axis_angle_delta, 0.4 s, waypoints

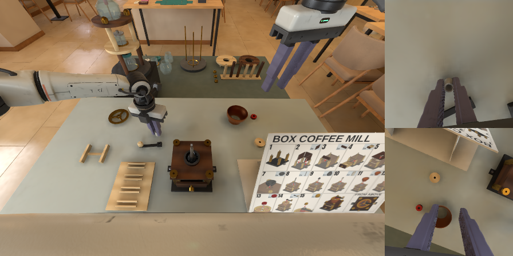R 461 -229 303, -1 0 -100, -25 97 0, 39. L 490 163 23, 0 0 -100, -26 -96 0, 16. Base. Head 0 54. Camera 143 0 539, 58 0 -81, 0 -100 0

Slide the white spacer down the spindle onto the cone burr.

right position: 0.0 0.0 0.0
left position: -6.2 -6.1 12.5; gripper: 0.0
base: 0.0 0.0 0.0
